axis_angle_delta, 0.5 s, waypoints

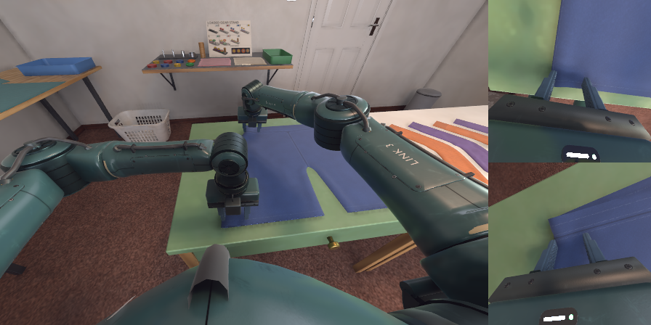R 724 -138 171, 42 -8 -91, -18 -98 1, 50. L 331 -20 160, 0 0 -100, -10 -100 0, 50. Base. Head -9 43. Camera 111 -12 553, 72 -11 -68, -15 -99 0

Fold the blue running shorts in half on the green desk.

right position: 0.0 0.0 0.0
left position: 0.0 0.0 -0.7
base: 0.0 0.0 0.0
